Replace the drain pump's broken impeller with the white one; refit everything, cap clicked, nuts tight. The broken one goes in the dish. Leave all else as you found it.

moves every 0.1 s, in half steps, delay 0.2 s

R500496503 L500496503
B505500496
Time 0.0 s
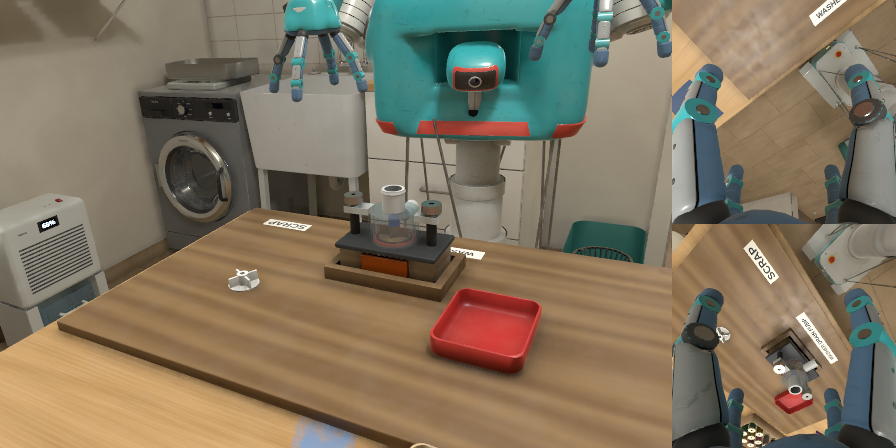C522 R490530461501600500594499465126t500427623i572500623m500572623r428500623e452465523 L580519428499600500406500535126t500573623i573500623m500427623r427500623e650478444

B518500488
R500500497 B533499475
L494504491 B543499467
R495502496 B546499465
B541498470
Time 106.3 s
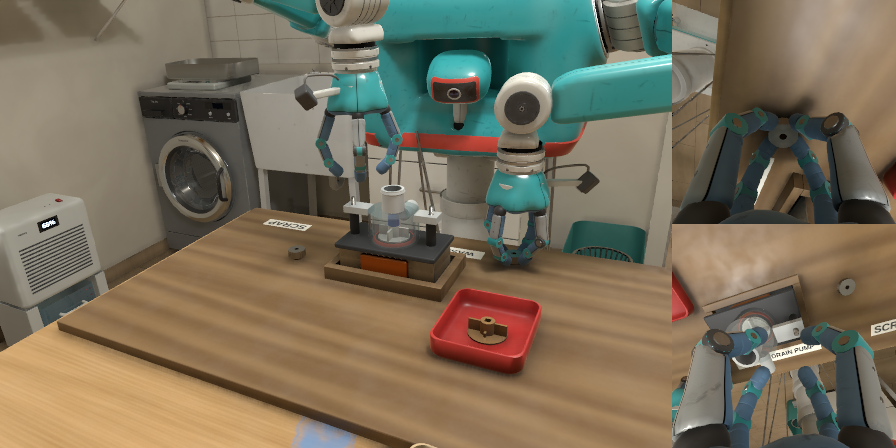C522 R504553428500600500492500600044t500471624i529500623m500529623r472500623e459485483 L556586424500600500559500419019t500515622i516500622m500483623r484500622e626522406

R472508514500400500500 L481448496498496499500
R472510514502398501500e475516514 L463434493498490499500
R471514516502396501500e478512513 L447428488500486500500
R472516514502396501500e474520515 L436426485500484500500
R474522515500398500500e476524512 L434426485500482500500
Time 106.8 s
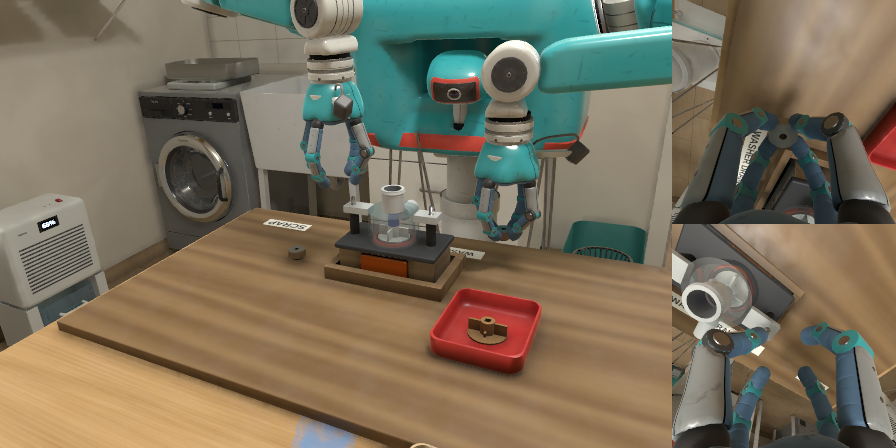C522 R495557432500600500409500541044t500471624i529500623m500529623r472500623e450491488 L549572422500600500564500423019t500515622i516500622m500483623r484500622e619515405

R474526515500400500500 L432426484500482500500
R472532514502398501500 L433434483500484500500
R472536514502398501500 L436442485498484499500
R471538516500398500500 L451458489498486499500
R472538517500396500500 L468472493499492502500
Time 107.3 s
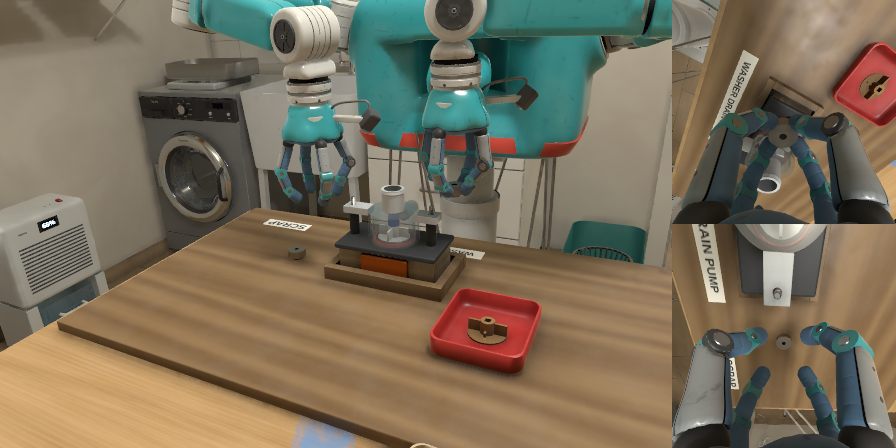C522 R488564435500600500410500457044t500471624i529500623m500529623r472500623e444496491 L532555418501600500574500433019t500515622i516500622m500483623r484500622e605507407

R474540515502396501500 L484486498499496502500
R475538514502400501500
R479530512502418501500
R483522510500440500500
R492510507500466500500
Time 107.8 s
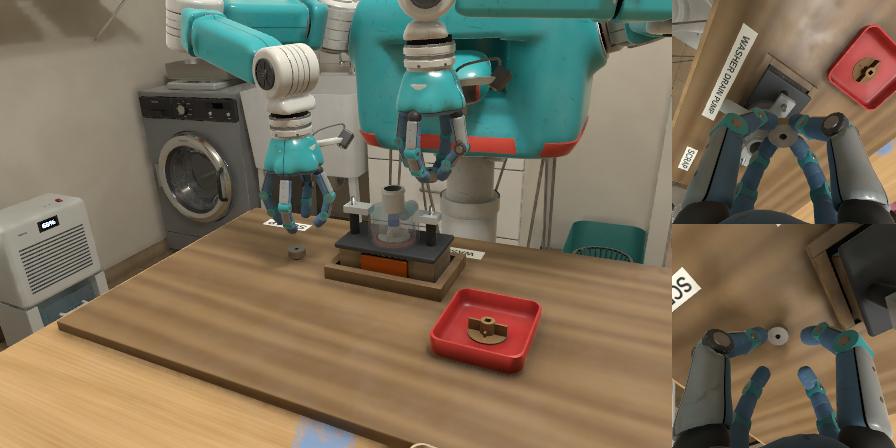C522 R480576439500600500487500401044t500471624i529500623m500529623r472500623e438505496 L526551416501600500578499437019t500515622i516500622m500483623r484500622e597504409

R498502503500488500500
hold
hold
Rt500504500i496500500m500496500r504500500 L502510501
R502496501500500500500t500505498i493500498m500493498r506500498 L502524501502500501500
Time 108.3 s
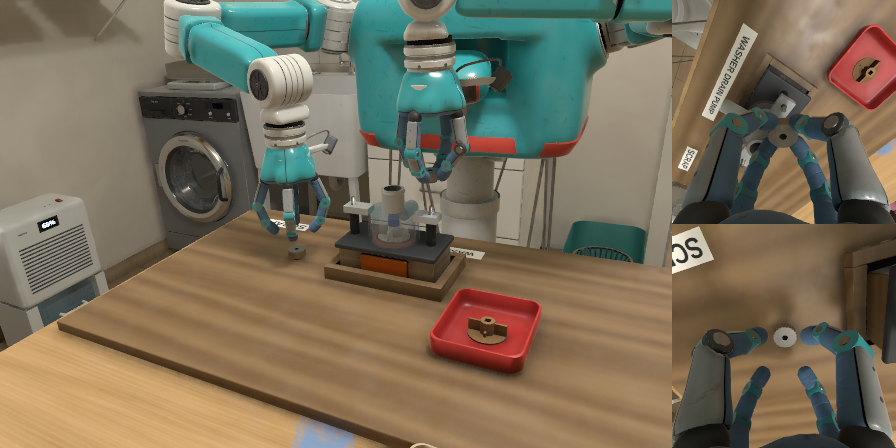C522 R479578439500600500502500400044t500471624i529500623m500529623r472500623e437507497 L526551416500600500578499437019t500515622i516500622m500483623r484500622e597504409

Rt500504500i496500500m500496500r503500500 L502532501
Rt500506498i492500497m500492497r507500498 L503532500
Rt500511496i486500494m500485494r514500495 L502528501
Rt500499501i501500501m500501501r499500501 L500520503
L500514503
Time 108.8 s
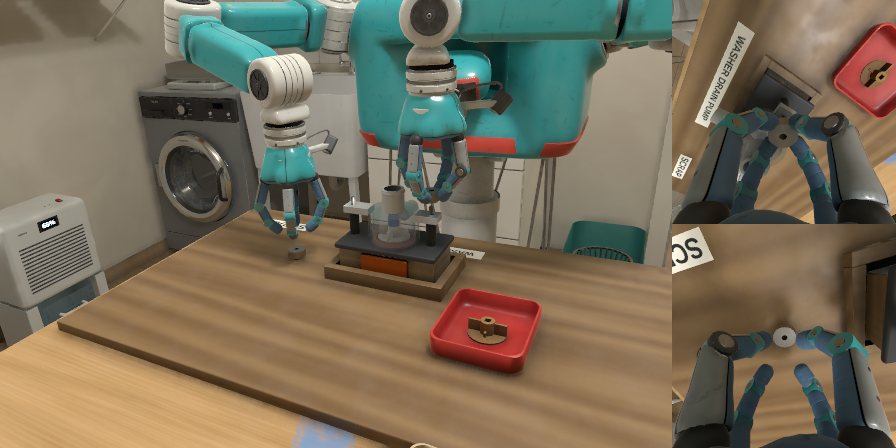C522 R479578439500600500502500400026t500480622i520500621m500519621r480500621e437507497 L526559416500600500578500437019t500515622i516500622m500483623r484500622e598508408

L502512501
Rm500505501 L502506501
Ri502500500 Lt500488494i482500490m499519490r518500490
Lt500486493i480500489m499521489r521500489
Lt500485492i478500487m499523487r523500487
Rt500500499 L502502501500502500500m499523487
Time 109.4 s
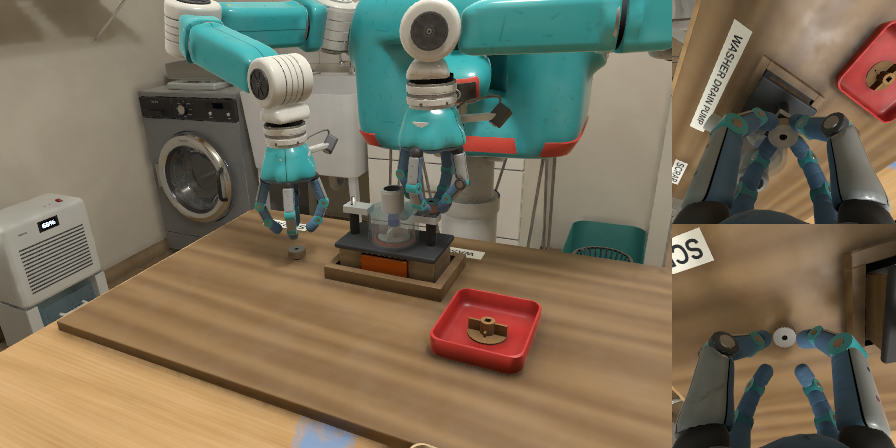C522 R479578439500600500502500400036t500475624i524500623m500525623r475500623e437507497 L526562416500600500578500437018t500515622i516500622m500483622r484500622e598510408

L502502501500522503500m499523487
L502500501504550505500m499523487r522500487
L502500501502580507500
L502500501501604508500
L502500501500616507500
L502500501496618505500
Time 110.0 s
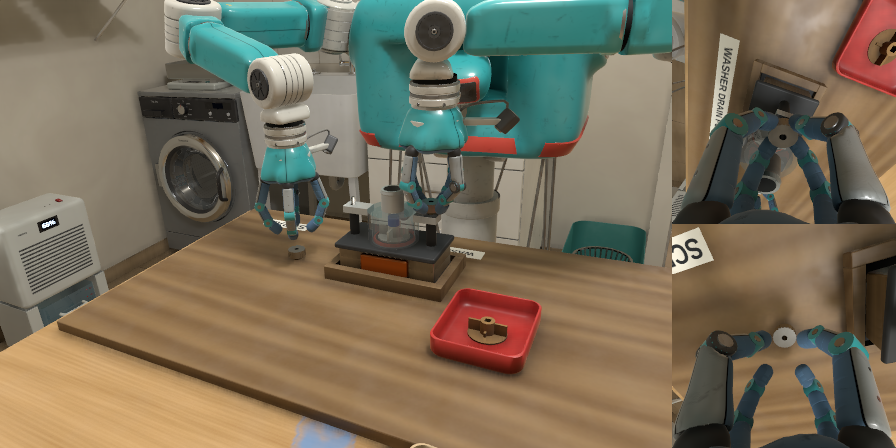C522 R479578439500600500502500400036t500476623i525500623m500525623r475500623e437507497 L526561416496600502543503410018t500515622i516500622m500483622r484500622e600511408

L503500502494616505500
L503500502494616505500
L503502502495616504500
L503502502495618504500
L502500501495616504500
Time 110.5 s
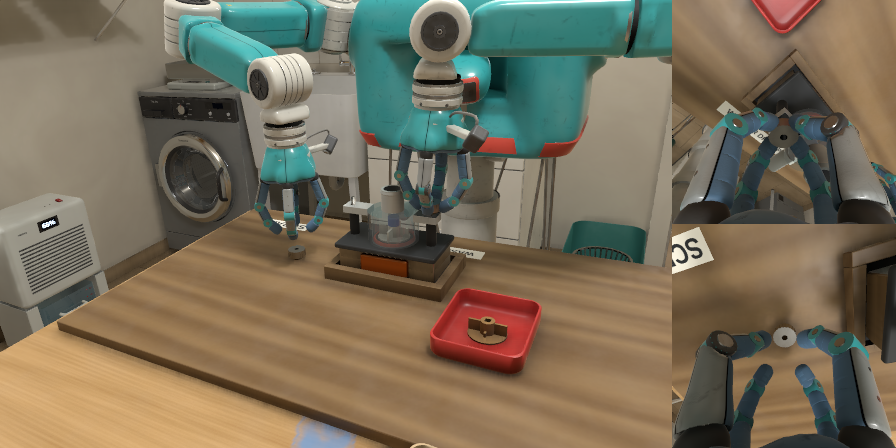C522 R479578439500600500502500400036t500476623i525500623m500525623r475500623e437507497 L526562416495600502450499413018t500515622i516500622m500483622r484500623e601511407

L502500501495616504500
L504502501495616504500
L503502500495618504500t500484491i479500488m499522487
L503500500495616504500m499522487
L503500500495618504500m499522487
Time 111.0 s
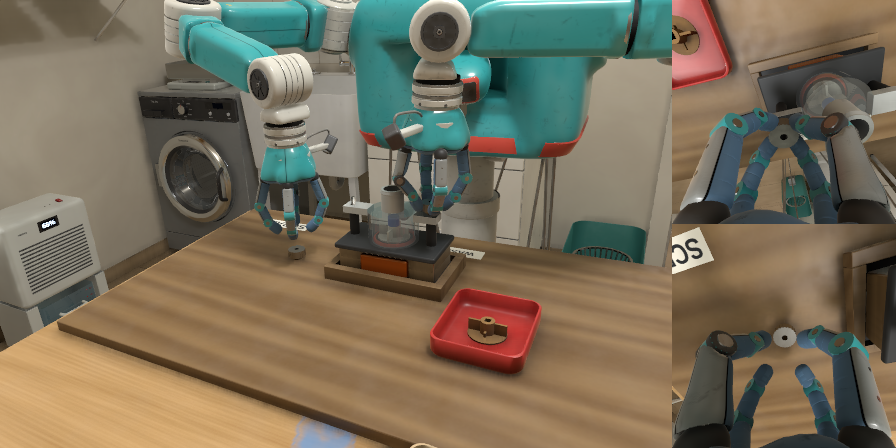C522 R479578439500600500502500400036t500476623i525500623m500525623r475500623e437507497 L526562416494600503401494514018t500515623i516500622m500484622r484500622e601512407

L503502500495618504500m499522488
L503502500494616505500m499522488
L503500500494616505500i479501488m499522488r522501487
L503500500495616504500i479501487m499522487r522501487
L501502498495616504500i478501487m499522487r522501487
